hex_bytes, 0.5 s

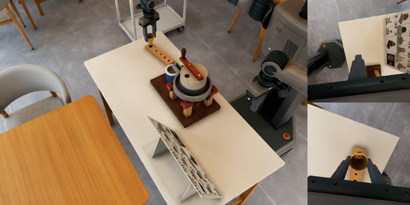R -68 1156 1380, 0 100 0, 77 0 64, 57. L 381 921 637, 0 100 0, -87 0 -50, 0. Base. Camera 1258, -3 81 59, 100 4 0

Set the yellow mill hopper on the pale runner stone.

5F575E17F7F48087A6A2B800800800800800800FFF800800800
